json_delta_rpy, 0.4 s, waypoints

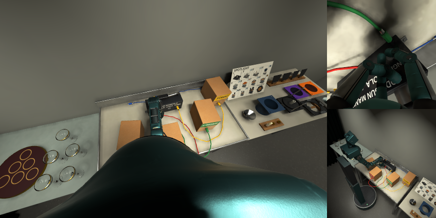R 528 -37 909, 44 11 -89, 81 38 45, 18, tips 0 30 106, 15 9 154, 4 -2 144. Base. Camera 95 -14 1708, 50 -11 -86, -20 -98 0

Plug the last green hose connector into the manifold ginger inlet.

{"arm": {"position": {"x": 2.0, "y": 0.2, "z": -0.4}, "rotation": {"roll": 0.0, "pitch": 0.0, "yaw": -0.1}, "grip": 0.11, "thumb": {"thumb_x": 0.0, "thumb_y": -0.2, "thumb_z": -1.1}, "index": {"index_x": -3.1, "index_y": -3.6, "index_z": -1.5}, "middle": {"middle_x": 2.6, "middle_y": -0.6, "middle_z": -1.5}}, "base": {"forward": -0.1, "left": 0.0, "turn_left": 0.0}}
